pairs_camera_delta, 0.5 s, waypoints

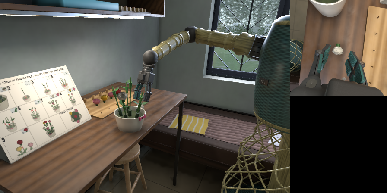R -21 6 1207, -22 97 2, -79 -19 59, 58. Camera 493, 2 -94 -34

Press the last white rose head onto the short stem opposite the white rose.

position x=+4 y=-1 z=+6 rotation rx=-1.3 ry=-11.8 rz=-1.2
